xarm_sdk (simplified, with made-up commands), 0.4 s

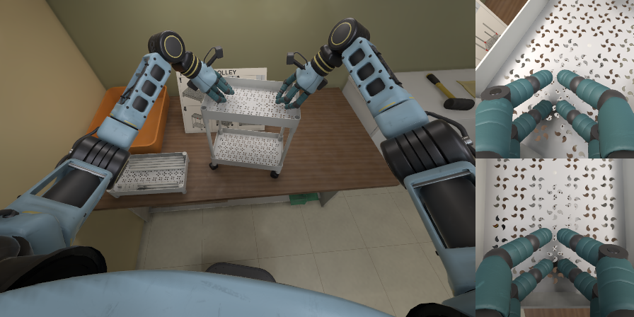R 626 -69 353, 1 50 -86, 100 0 1, 4, tips 19 -10 131, 19 10 131, -19 11 131, -19 -10 131. L 632 121 355, 32 -56 -76, -87 -49 -1, 4, tips 19 10 131, 19 -10 131, -19 -10 131, -19 9 131. Base. Head 8 56. Camera 118 9 749, 56 8 -83, 14 -99 0
right.set_servo_cartesian([625.7, -69.1, 352.5, 179.3, -30.3, 90.3])
right.set_gripper_position(29)
right.move_thumb(19.0, -10.1, 131.3)
right.move_index(18.6, 9.9, 131.2)
right.move_middle(-18.6, 10.7, 130.9)
right.move_ring(-18.6, -9.7, 130.7)
left.set_servo_cartesian([632.4, 121.2, 355.3, -179.2, -40.1, -61.4])
left.set_gripper_position(27)
left.move_thumb(18.9, 9.9, 131.0)
left.move_index(18.6, -9.9, 130.9)
left.move_middle(-18.6, -10.3, 131.2)
left.move_ring(-18.6, 9.0, 130.9)
base.move(0.0, 0.0, 0.0)
head.move(8.0, 56.0)

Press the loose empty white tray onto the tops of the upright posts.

right.set_servo_cartesian([627.9, -69.0, 347.1, 179.9, -30.3, 89.9])
right.set_gripper_position(33)
right.move_thumb(19.0, -10.3, 131.4)
right.move_index(18.6, 10.3, 131.3)
right.move_middle(-18.6, 9.6, 131.0)
right.move_ring(-18.6, -12.6, 132.7)
left.set_servo_cartesian([633.9, 121.1, 332.5, -179.9, -39.7, -60.8])
left.set_gripper_position(30)
left.move_thumb(18.8, 10.0, 131.5)
left.move_index(18.6, -10.2, 131.1)
left.move_middle(-18.6, -10.5, 131.0)
left.move_ring(-18.6, 14.0, 132.9)
